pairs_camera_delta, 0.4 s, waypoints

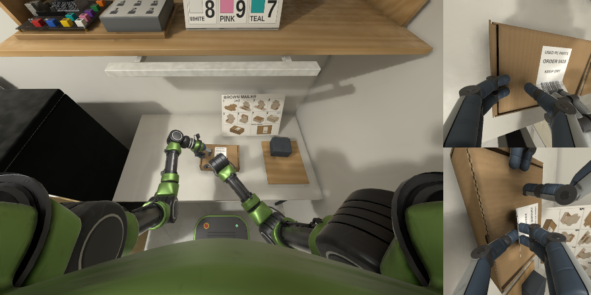R -9 77 907, 2 -29 96, 1 -96 -29, 0, tips 0 -4 145, 12 9 146, -12 9 147. L -97 46 926, 34 44 83, 94 -12 -32, 23, tips 0 20 145, 12 -20 147, -12 -19 147. Base. Head 0 60. Camera 925, 0 -50 -87

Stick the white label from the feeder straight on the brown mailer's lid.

R: position x=+0 y=+0 z=+1 rotation rx=+0.1 ry=+0.2 rz=-0.1 thumb thumb_x=+0 thumb_y=+7 thumb_z=-4 index index_x=+0 index_y=-6 index_z=-3 middle middle_x=+0 middle_y=-6 middle_z=-2 | L: position x=+41 y=-25 z=-10 rotation rx=-0.7 ry=-11.4 rz=+5.5 grip=+27 thumb thumb_x=+0 thumb_y=+7 thumb_z=+0 index index_x=+0 index_y=-11 index_z=+0 middle middle_x=+0 middle_y=-24 middle_z=+1 | head pan=-0.7 tilt=+0.0
